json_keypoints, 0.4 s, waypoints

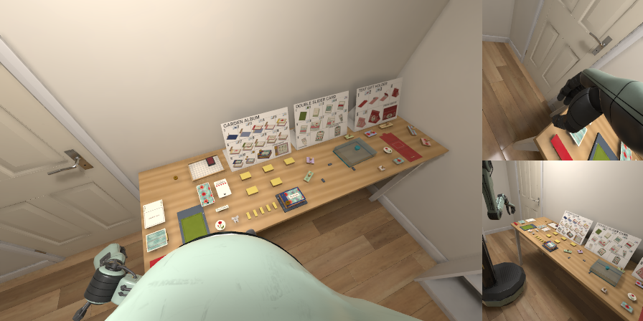R 293 419 133, 2 1 -100, 78 63 2, 36, tips 20 29 148, 31 84 150, 8 84 149, -13 49 79. Base. Head -10 52. Camera 104 -13 928, 61 -11 -79, -17 -98 0
{"arm": {"points": [290.3, 417.8, 252.6, 270.9, 401.8, 132.0, 314.2, 436.7, 133.2], "thumb": [19.8, 28.8, 148.5], "index": [30.8, 83.6, 149.9], "middle": [8.2, 83.5, 149.5], "ring": [-13.4, 48.7, 79.3]}, "base": [0.0, 0.0, 0.000], "head": [-0.176, 0.906]}

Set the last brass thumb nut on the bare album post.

{"arm": {"points": [429.9, 370.5, 240.3, 408.0, 357.5, 119.7, 456.0, 385.9, 120.9], "thumb": [19.9, 28.7, 148.5], "index": [30.8, 83.8, 149.2], "middle": [8.2, 83.6, 149.4], "ring": [-13.4, 48.6, 78.7]}, "head": [-0.174, 0.906]}
